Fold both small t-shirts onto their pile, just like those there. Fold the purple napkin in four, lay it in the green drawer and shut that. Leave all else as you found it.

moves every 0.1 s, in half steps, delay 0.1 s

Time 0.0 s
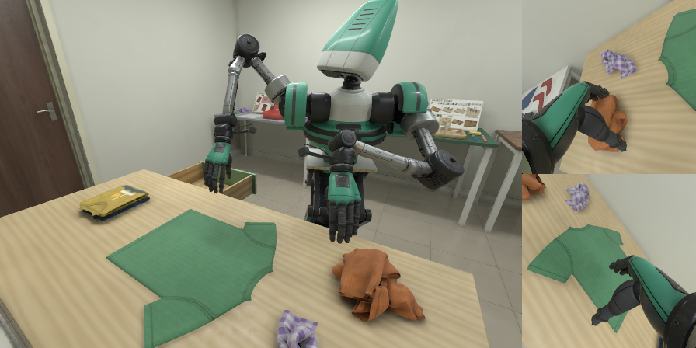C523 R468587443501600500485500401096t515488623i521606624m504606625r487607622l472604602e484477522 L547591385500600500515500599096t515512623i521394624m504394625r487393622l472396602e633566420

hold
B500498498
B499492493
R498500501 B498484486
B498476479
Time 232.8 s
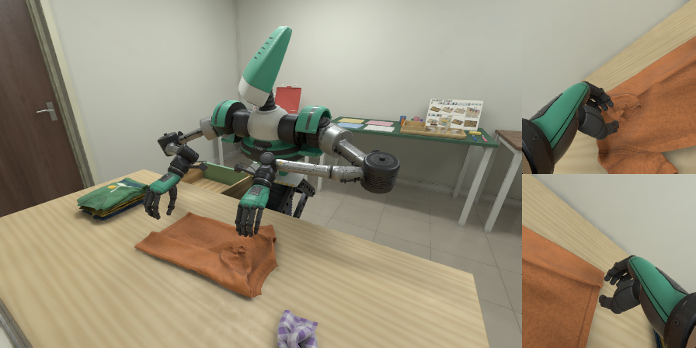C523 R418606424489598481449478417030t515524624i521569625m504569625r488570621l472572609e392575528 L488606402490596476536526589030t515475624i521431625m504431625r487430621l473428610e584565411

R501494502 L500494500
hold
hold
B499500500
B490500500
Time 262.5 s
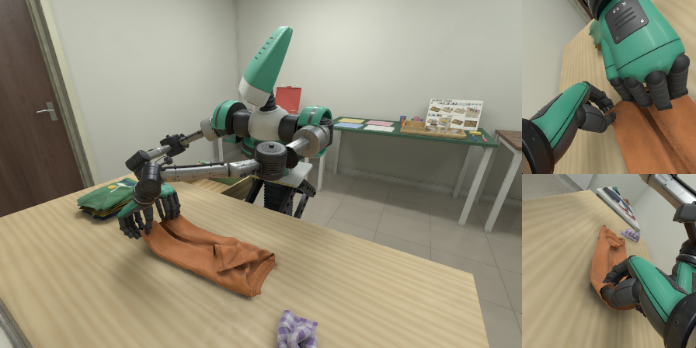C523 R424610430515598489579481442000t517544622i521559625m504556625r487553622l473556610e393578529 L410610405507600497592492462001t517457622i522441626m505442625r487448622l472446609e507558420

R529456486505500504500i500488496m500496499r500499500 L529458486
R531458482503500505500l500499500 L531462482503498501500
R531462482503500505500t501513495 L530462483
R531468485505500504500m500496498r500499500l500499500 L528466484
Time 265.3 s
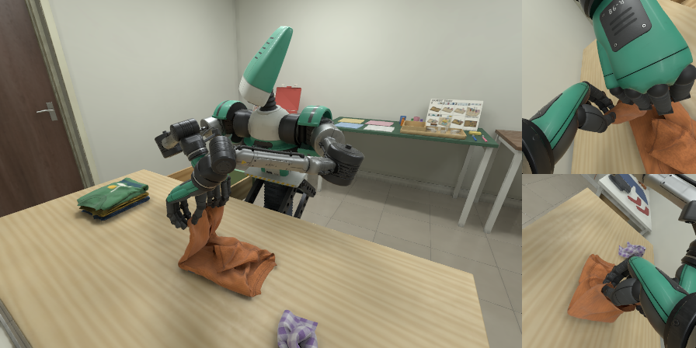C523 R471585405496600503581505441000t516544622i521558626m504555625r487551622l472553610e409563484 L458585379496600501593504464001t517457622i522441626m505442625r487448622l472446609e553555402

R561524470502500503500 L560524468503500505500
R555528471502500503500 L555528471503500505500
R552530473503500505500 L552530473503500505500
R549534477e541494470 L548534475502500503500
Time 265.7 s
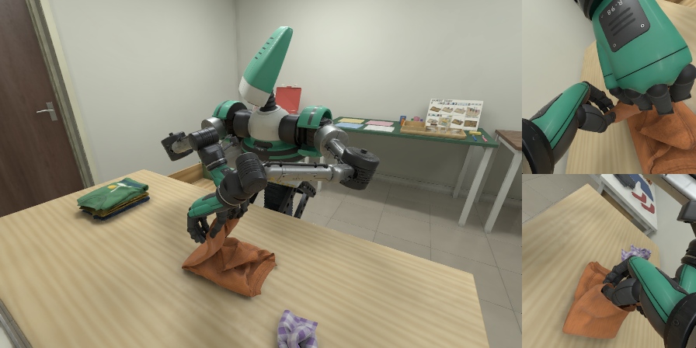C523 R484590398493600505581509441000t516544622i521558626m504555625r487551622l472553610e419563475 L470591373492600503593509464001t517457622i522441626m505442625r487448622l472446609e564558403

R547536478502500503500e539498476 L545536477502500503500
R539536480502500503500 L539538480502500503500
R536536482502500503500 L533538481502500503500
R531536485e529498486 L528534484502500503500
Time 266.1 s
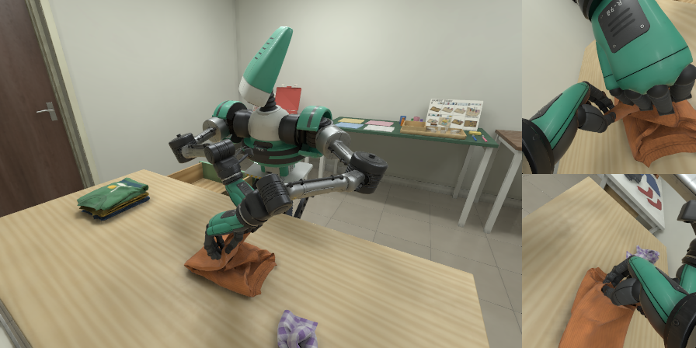C523 R493598394490599508580513442000t516544622i521558626m504555625r487551622l472553610e428563469 L479599368489599504593512464000t517457622i522441626m505442625r487448622l472446609e570562404

R527534487501500502500e521488488 L525532488
R522530490e517484490 L522530490501500502500
R520528491499500503500e516486491 L518530492501500502500
R518524492e516484491 L517526493499500503500
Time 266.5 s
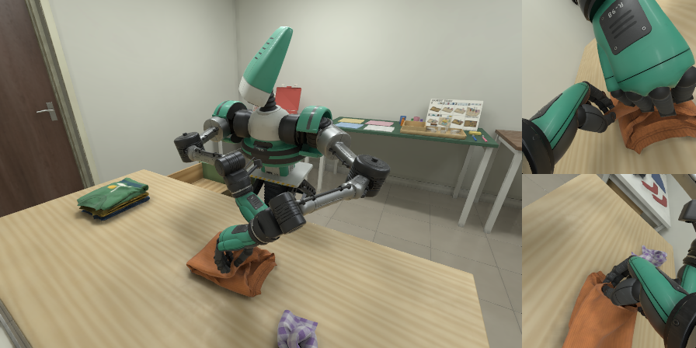C523 R499606391488599509580515442000t516544622i521558626m504555625r487551622l472553610e433561467 L484606365487599505592514465000t517457622i522441626m505442625r487448622l472446609e573565405

R515526494e514488492 L515526494
R511522496500500500500e514494492 L510520494501500502500
R507518496 L506518499
R503510498500500500500 L503512501
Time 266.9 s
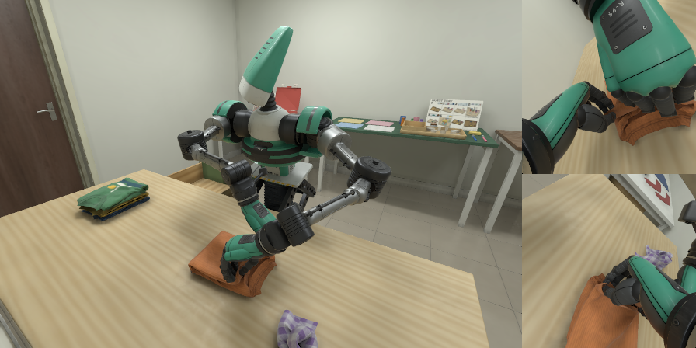C523 R502611390487599509580516442000t516544622i521558626m504555625r487551622l472553610e437559465 L487611364485599506592516465000t517457622i522441626m505442625r487448622l472446609e575567406

hold
hold
L500498500
hold
R500500500
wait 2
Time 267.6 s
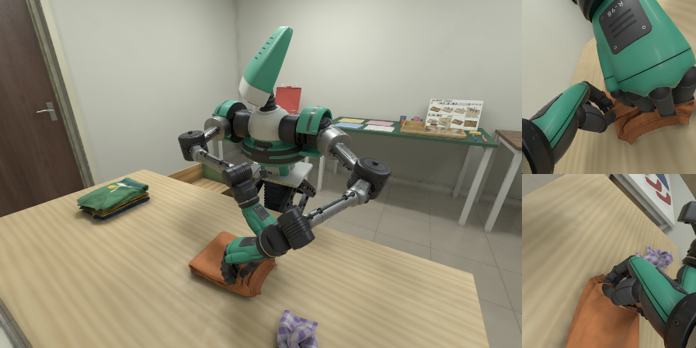C523 R502612389487599509580516442000t516544622i521558626m504555625r487551622l472553610e437559465 L487612364486599506592516464000t517457622i522441626m505442625r487448622l472446609e575567406

hold
R501502502501500502500 L503502501501500502500
R501506502502500503500 L503506501502500503500
R503510501502500503500 L503510498500500504500
R503510501504500503500 L503510498500500504500
R503508501504500503500 L502510499
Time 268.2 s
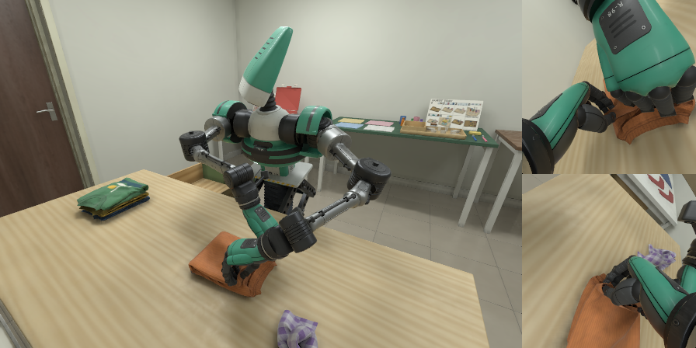C523 R502613390486598510580518442000t516544622i521558626m504555625r487551622l472553610e439560464 L488613364483598506592518465000t517457622i522441626m505442625r487448622l472446609e575568407

R503506501 L503508501501500502500
R501504502 L501502502501500502500
L500500500
hold
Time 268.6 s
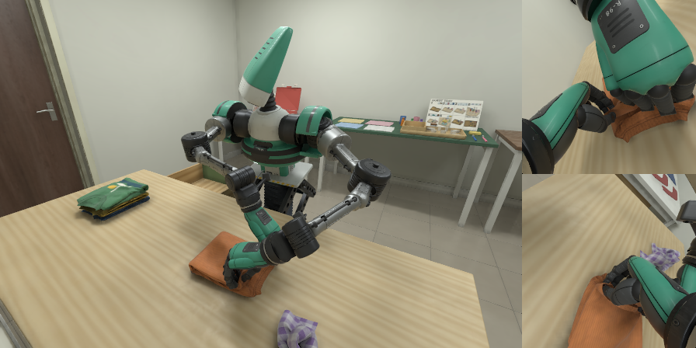C523 R503615390484598512580520443000t516544622i521558626m504555625r487551622l472553610e440560464 L488615364482598507592519465000t517457622i522441626m505442625r487448622l472446609e576569407

hold
R503498498 L504498500
R507498496t501508497i500490497m500498499r500502500l500502500 L508498498t500492497i499509497m500504498r500498500l500498500
R508498498t500496500i500498498m500503500r500508500l499507500 L507498496t499503500i499502499m500499499r500493500l500494500
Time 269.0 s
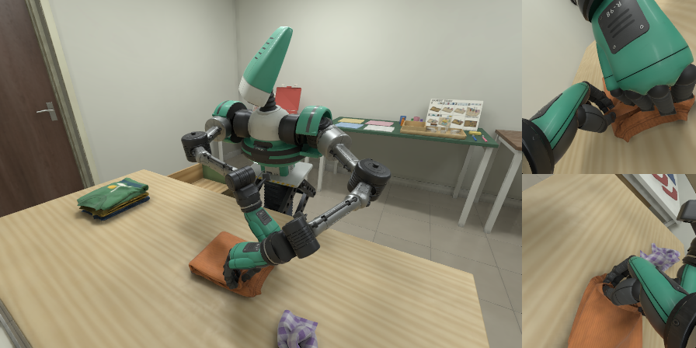C523 R503615389484598512580519443000t516544622i521558626m504555625r487551622l472553610e440560464 L488615363482598507592520465000t517457622i522441626m505442625r487448622l472446609e576569407

R508498498t499492502i500500499m500503501l500505500 L507498496t498508502i499499500m500498500r500492500
R507498496t499485502i500507500m500509501r500510500l500507500 L507496496t498515502i500493500m500492500r500492500l500492500
R507498496t500490502i500504501m500504501r500504500l501505500 L507496496t499510502i500496500m499497500r500496500
R508496498t500491500i500507500m500507500r500507500l500509500 L507498496t500509500i500493500m500494500r500493500l500492500
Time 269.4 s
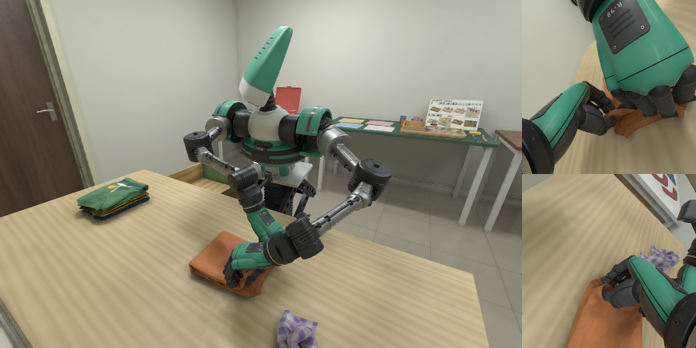C523 R505615389484598512580519443014t515533624i521562625m504562626r487561622l472560610e443560463 L490615362482598507591520465016t515468624i521438625m504437625r487439622l472438609e576569407

R507496496t500493500i500507500m500507500r500508500l500510500 L510498497t500506500i500494500m500494500r500492500l501492500
R510494494500502500500 L513494495
R517492493 L517490493499500498500e506488499
R517486493497504499500 L517486493498500497500e506484499
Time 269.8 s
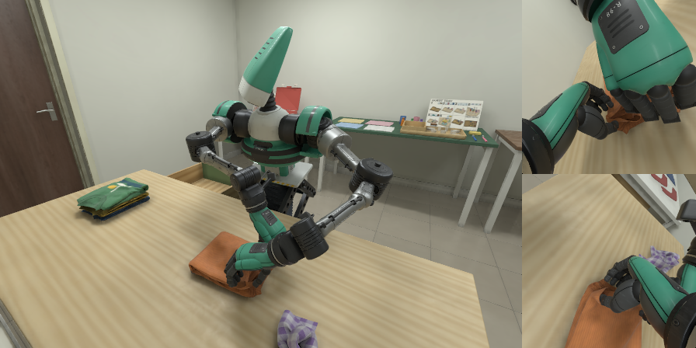C523 R507614388485598512579520442029t515525625i521569626m504569626r487569622l472571610e445560463 L492614361482598507592519465029t515475624i521431625m504431625r487431622l473429609e577569408

R515480494495504496500 L514482492498500497500
R509474495494504494500 L509476495499500494500
R503470498494504494500 L504468495498500492500
R503466501495504496500 L503464498496500493500
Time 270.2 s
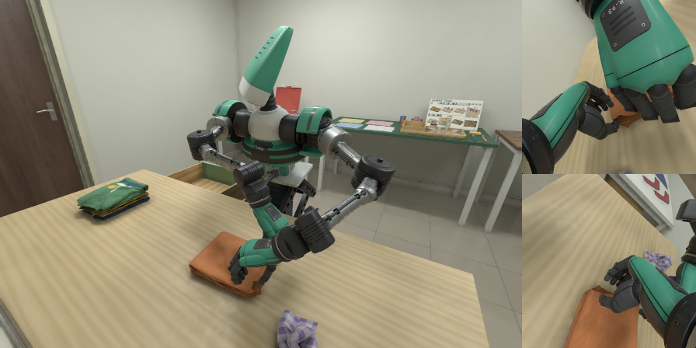C523 R510609386488599509578515439030t515525625i521569626m504569626r487570622l472571609e446558462 L495610360486599506592516465030t515476624i521431625m504431625r487430622l473429609e578566407

R501464502497504495500 L502464499497500495500
R501466502497504495500e485482502 L501466497499500494500
R501470502497504495500e485478502 L499468498
R500482500 L497482499499500498500
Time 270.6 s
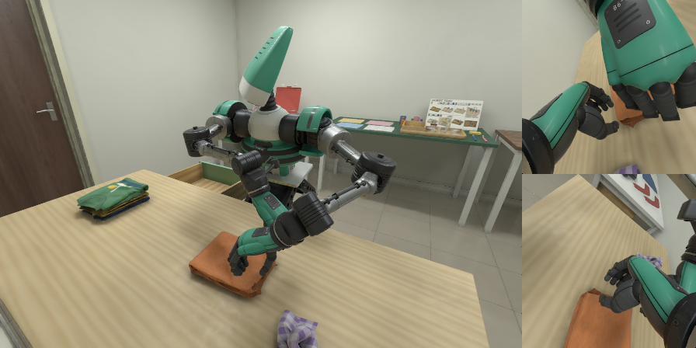C523 R510602386492599507577511437030t515525625i521569626m504569626r487570622l472571609e443555463 L496602359490599504593511464030t515476624i521431625m504431625r487430622l473429609e577563406

L500492500499500498500
hold
L500500500
B500500499
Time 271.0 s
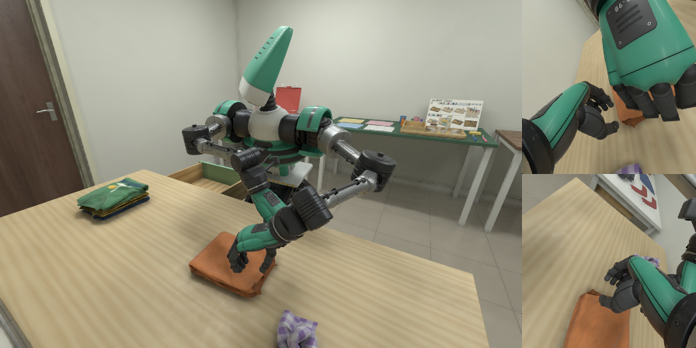C523 R510601386493599507576510436030t515525625i521569626m504569626r487570622l472571609e442553463 L496601359491600504593510464030t515476624i521431625m504431625r487430622l473429609e577562406

B499500490
B498501474
B497501458
B497501446
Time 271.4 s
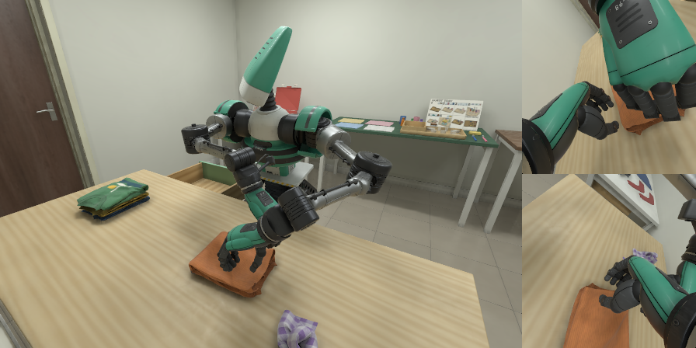C523 R504601387493599507573510432030t515525625i521569626m504569626r487570622l472571609e440553466 L488601361491599504591510460030t515476624i521431625m504431625r487430622l473429609e573562404

B496501438
B496501436
B496501442
B497501453
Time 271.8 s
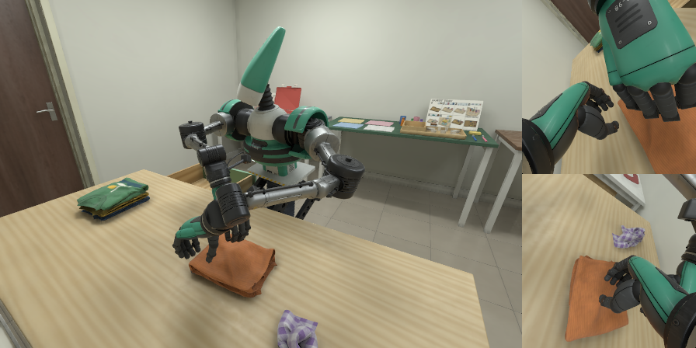C523 R481601393494599508559510420030t515525625i521569626m504569626r487570622l472571609e433554482 L460601370492600506582510444030t515476624i521431625m504431625r487430622l473429609e553562397

B497501468
B499501485
hold
hold
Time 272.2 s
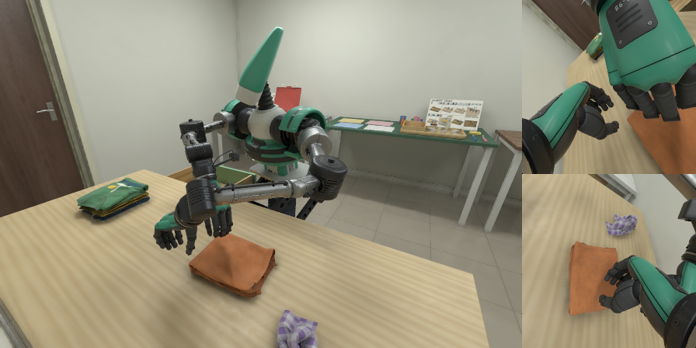C523 R472601397495600509553510416030t515525625i521569626m504569626r487570622l472571609e431554491 L450601375493600506577510437030t515476624i521431625m504431625r487430622l473429609e542562395

hold
hold
hold
hold
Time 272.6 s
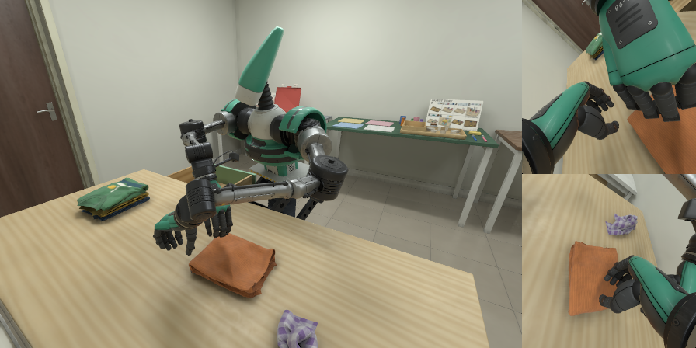C523 R472601397495599509553510416030t515525625i521569626m504569626r487570622l472571609e431554491 L450601375492600506577510437030t515476624i521431625m504431625r487430622l473429609e541562395

hold
R501498502500506500500
R500496504500514500500 L498498501499502498500
R501496506498518501500 L498496501496502497500
R501496506498520501500 L499498503496502497500
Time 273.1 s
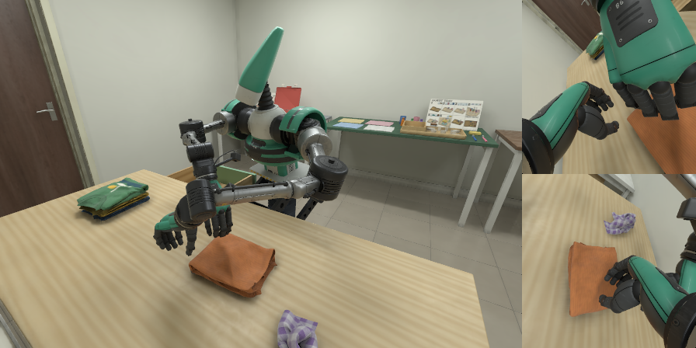C523 R472601397495599509549510413030t515525625i521569626m504569626r487570622l472571609e430553491 L450601375493600506577509437030t515476624i521431625m504431625r487430622l473429609e541562395

R499496507500522500500 L499498503498502497500
R502496508499522498500 L498498501498504497500
R502496508497524499500 L498498501496504497500
R499496507498526501500 L499498503496502497500
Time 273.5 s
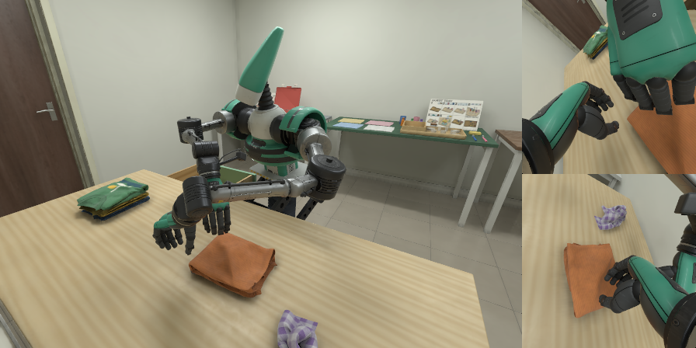C523 R472600398497600509534509406030t515525625i521569626m504569626r487570622l472571609e427551493 L449600375495600504576506435030t515476624i521431625m504431625r487430622l473429609e540561395

R500496509500526500500 L499498503497502495500
R502496508500528500500 L498498501497504495500
R500496509498530501500e496480505 L498498501496504497500
R500498509498530501500e497478504 L498498501496504497500
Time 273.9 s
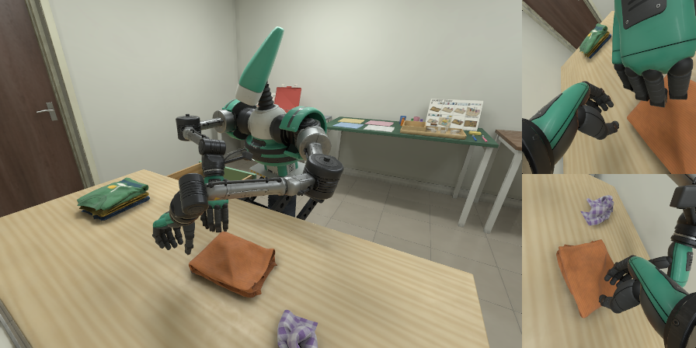C523 R472599400499600508514508401030t515525625i521569626m504569626r487570622l472571609e426549494 L449600375499600502575502434030t515476624i521431625m504431625r487430622l473429609e538560395

R499498507498530501500 L499498503495504496500
R499498507500532500500 L499498503495504496500
R499498510499534498500e504502495 L498500501495502496500
R498498508497534499500e503514496 L498500501497502495500t500501500i500499500m500499500r500499500l500499500
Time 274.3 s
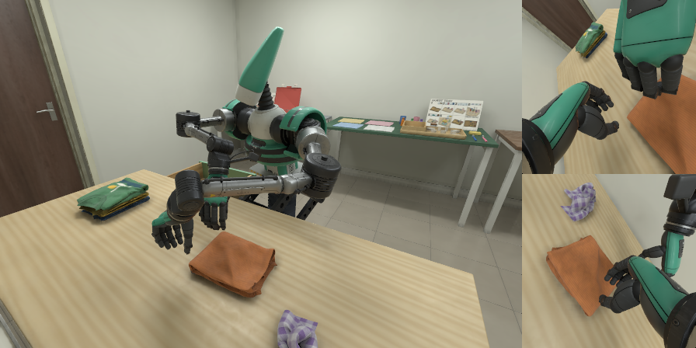C523 R472599402500600507491507401030t515525625i521569626m504569626r487570622l472571609e426545494 L449600376501600499573498431030t515476624i521431625m504431625r487430622l473429609e537560395

R498500508498534501500 L499500503499504494500
R498500508500534500500t500499500i500501500m500501500r500501500l500502500 L498500501499504494500t500502500i500498500m500498500r500498500l500498500
R498498505500534500500 L498500501502504495500m500499500
R497500506502534499500t500498500i500501500m500501500r500502500 L499500503502504495500t501502500i500498500m500498500r500498500l500498500
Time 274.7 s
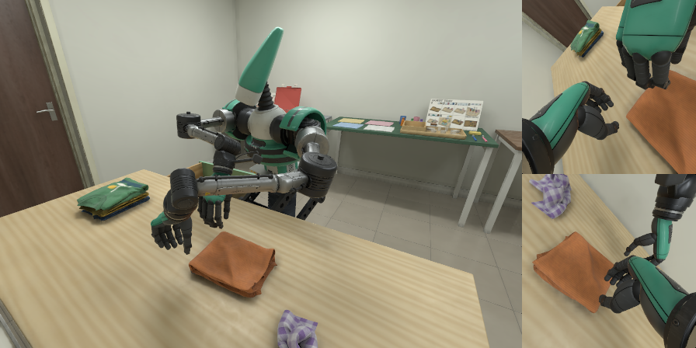C523 R472599403502600505465505406030t515524625i521570626m504569626r487570622l472572610e427547493 L449600376505600497571494430032t514477624i521430625m504429625r487429622l473428609e534559395

R495502507502536499500i500501500m500502500l500501500 L500502504501504493500m500499500
R495502507503536498500t500498500i500501500l500501500 L500502504501502493500t500502500i500498500m500498500r500498500l500497500
R494502506503534498500t500498500i500502500m500502500r500502500l500502500 L500504504502502492500l500498500
R494504506502534499500 L500504504503504494500t500502500i500498500m500498500r500498500l500498500
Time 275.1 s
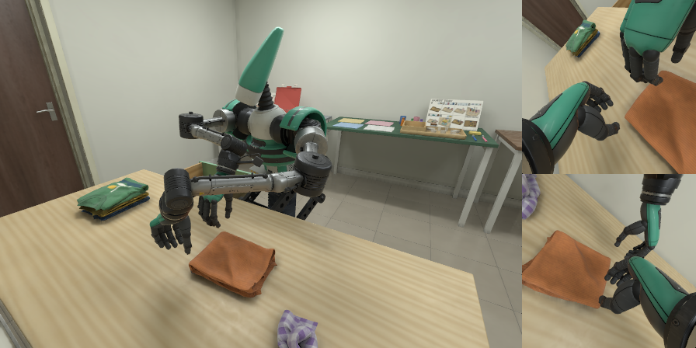C523 R471599405505600505442507419034t515523625i521571626m504572626r487572622l472574610e430546491 L449601376510599498569492428036t515479624i521428625m504428625r487427622l473425609e531559395

R495504507502536499500t500498500i500502500m500502500r500502500l500502500 L500506504502504495500
R493504508503536498500e517498490 L501506506501504493500t500502500i500498500m500498500r500498500l500498500
R493506508503534498500t500498500i500502500m500502500r500502500l500502500e517498490 L501506506501502493500
R492506507502534499500e517502490 L502504503502502495500t500502500i500498500m500498500r500498500l500498500
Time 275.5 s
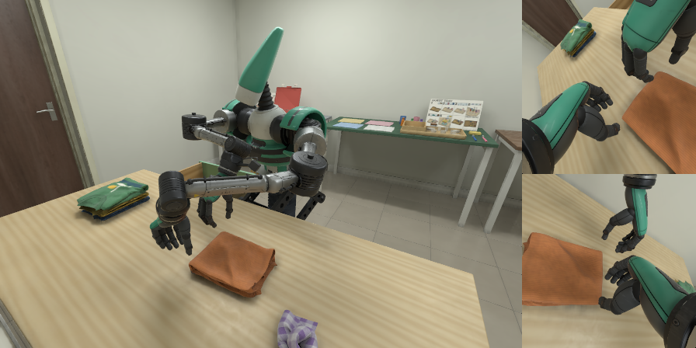C523 R469600406507600505423509437038t514521625i521573626m504574626r487574622l472576610e434547489 L449602378515599499566489426040t515481624i521425625m504425625r487425622l473423609e528559396

R494508506502532499500t501498500i500502500m500502500r500502500l500502500e517506490 L503506505502504495500
R494508506502532499500e517506490 L501506506502504495500t500502500i500498500m500498500r500498500l500498500
R494506506503532498500t500498500i500502500m500502500r500502500l500502500 L501506506502502495500i500499500m500499500
R496506505503530496500t500498500 L503506505502502495500
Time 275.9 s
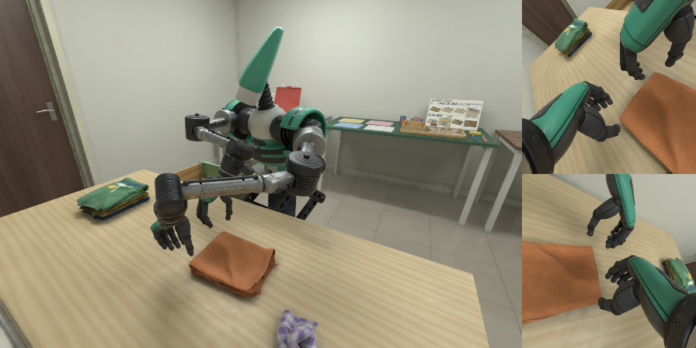C523 R468602407509599504409510459042t515519625i521575626m504576626r487576622l472578610e437548487 L450604379519598500564487424044t515482624i521423626m504423625r487423622l473421610e526559396

R497508502499528498500t500498500l500502500 L503506505
R497508504496526500500 L503506505
R495508503492522498500 L504506507
R497508502489518497500 L504506507
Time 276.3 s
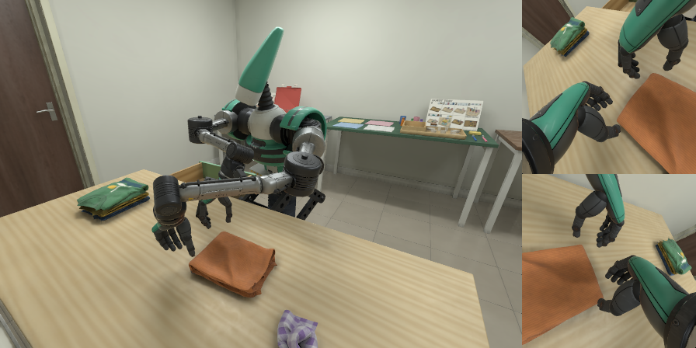C523 R467604408512599501403511479045t515517625i521577626m504577626r487577622l472580610e440550485 L450605380522598500563486424046t515483624i521423625m504423625r487422622l473420610e525560396

R497510502487516498500 L504506507
R497512502487516498500 L504506507502500499500
R497512502490514499500 L504506507
R496510500490514499500 L503506505
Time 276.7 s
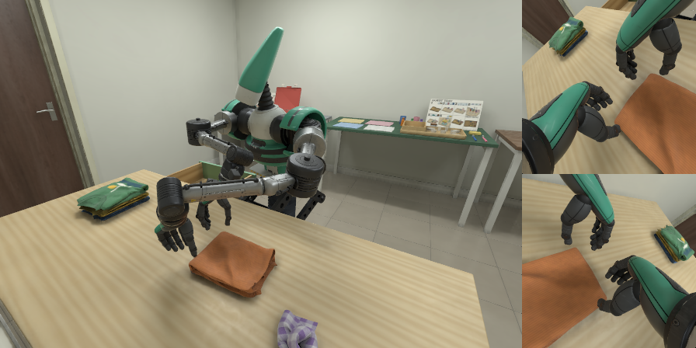C523 R466606408513599490401512491045t515517625i521577626m504577626r487577622l472580610e438552486 L451607381522598501563486424046t515483624i521423625m504423625r487422622l473420610e527560396

R497510499490512499500 L505506504
R498508501492510498500 L503504505
R498504501 L502502503
R500502500498502501500
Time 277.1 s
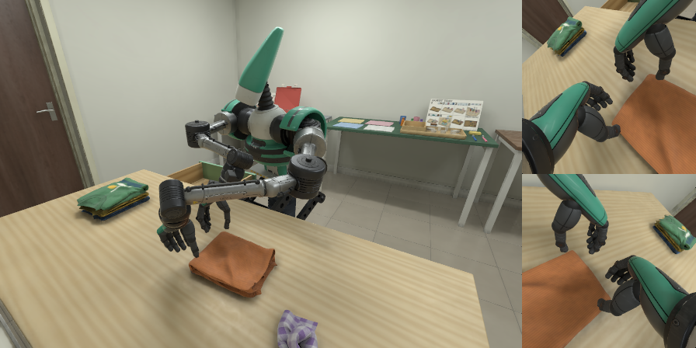C523 R466608407513597482401513499045t515517625i521577626m504577626r487577622l472580610e437554487 L452608382522598501563487424046t515483624i521423625m504423625r487422622l473420610e528561396

hold
R501500502500500500500
R500498500
R500500500 L500500500
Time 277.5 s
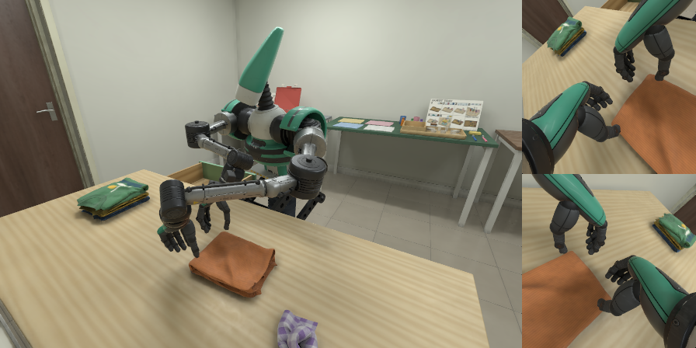C523 R465608407513597481401513500045t515517625i521577626m504577626r487577622l472580610e437554487 L452608382522598501563487424046t515483624i521423625m504423625r487422622l473420610e528561396

R501504502e500494500 L500506500
R499512503 L501512502
R499516503500498500500 L503516501500498500500
R499520503 L503520501
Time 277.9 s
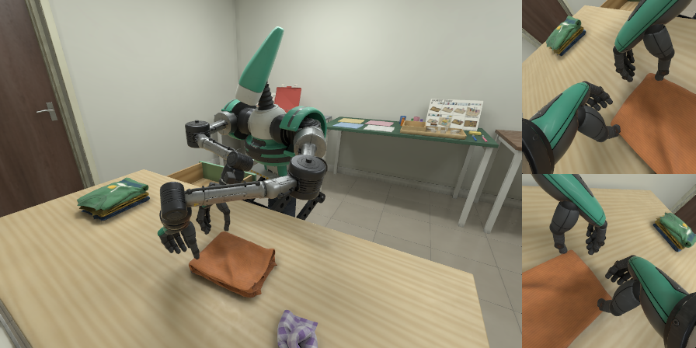C523 R465610407513597481401513500045t515517625i521577626m504577626r487577622l472580610e437554487 L452610382522598501563487424046t515483624i521423625m504423625r487422622l473420610e528562396

R501522502500498500500 L503522501500498500500
R501524502500498500500e499522503 L501524502500498500500
R501524502500498500500e499526503 L501524502
R501524502e500526504 L501522502500498500500
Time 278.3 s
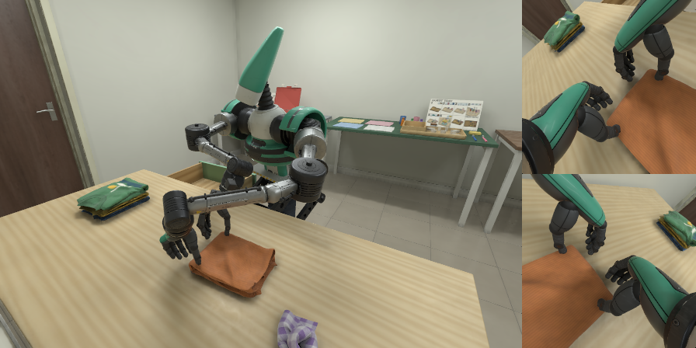C523 R465615408513597482401513498045t515517625i521577626m504577626r487577622l472580610e436557488 L452615382522597502564487425046t515483624i521423625m504423625r487422622l473420610e529564396

R498522501e502524503 L500520500
R498520501e502522503 L500518500
R500518500e502522503 L501518502
R500512500e504520503 L500514500
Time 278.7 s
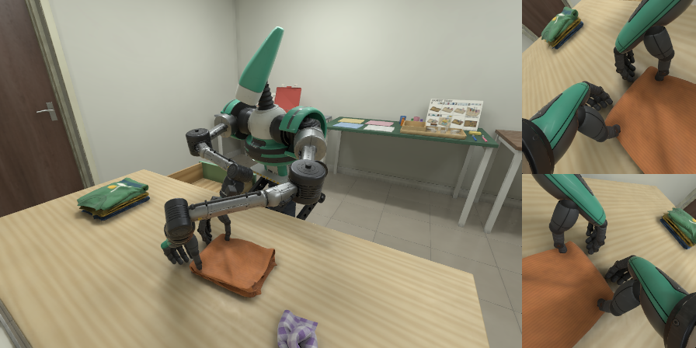C523 R465620408513597482401513498046t515516625i521577626m504577626r487577622l472580610e437562488 L452620383522597502565487425046t515483624i521423625m504423625r487422622l473420610e529565397

R500506500
Rm500501500 L502504499
hold
Rm500501500
Rt500503500i500497500m500498500r500498500l500499500 Lt500497500i500503500m500502500r500503500l500501500
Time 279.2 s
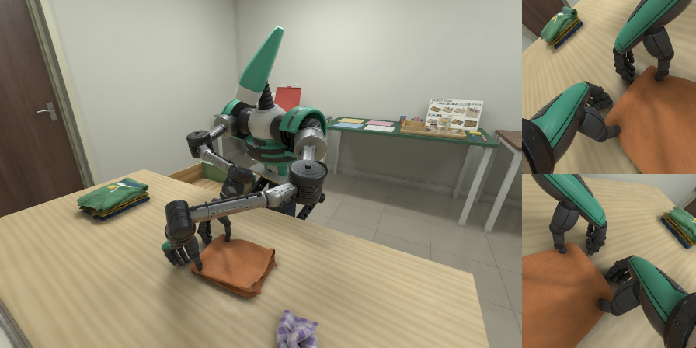C523 R465621408513597481401513498046t515516625i521577626m504577625r487577622l472580610e437565489 L452621383522598502565487425046t515484624i521423625m504423625r487422622l473420610e529566397

R503504501t500505499m500499500r500494500l500493500 L503504496t500496500i500502500m500501500r500506500l500506500
R504504500t500511498i500494499m500497500 L504504495t501490499i500505499m500502500r500506500l500507500
R507504501t501517497i500491498m500495499r500494500l500494500 L504504495t501484497i500507499m500504500r500505500
L504504495t501485497i500507499m500505500r500503500l500503500
R506502499t501515496i500492498m500494499r500496500l500496500 L504502495t501486497i500508499m500506500r500503500l500503500
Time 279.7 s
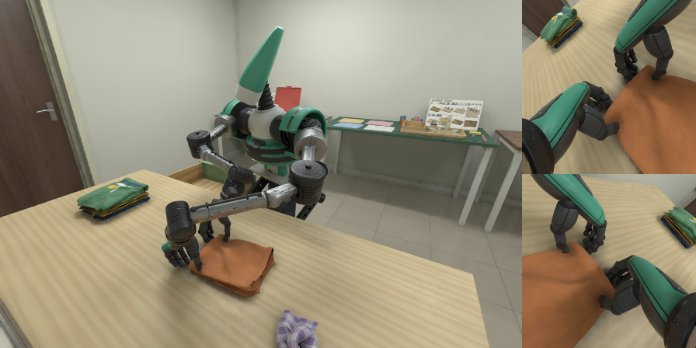C523 R466621408513597481401513498031t516526623i521570625m504573625r487571622l472573610e438565488 L453621382522598502565487425032t516474624i521429625m504426625r487429622l473427610e529566397

R506502499t500511497i499493499m500495499r500496500l500496500 L504502495t501488497i500508498m500506499r500504500l500504500
R504502500t500509498m500495500r500496500l501496500 L504502495t500490497i500508498m500506499r500505500l500505500
R505502502t500507499i500494499m500496500r500496500l501496500 L504502495t500493498i500506499m500505499r500505500l500505500
R505500502t500507499i500494499m500496500r500497500l500496500 L504500495t500494499i499505500m500504500r500504500l500504500
